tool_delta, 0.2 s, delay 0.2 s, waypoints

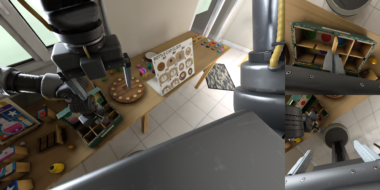R -96 214 176, 0 100 0, 94 0 34, 110. L -244 558 217, -5 100 4, -66 0 -75, 4. Base. Head -20 54. Camera 659, 0 81 58, 100 0 0

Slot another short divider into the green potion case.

R500499500 L504501504500500500496 B500500500 E501500
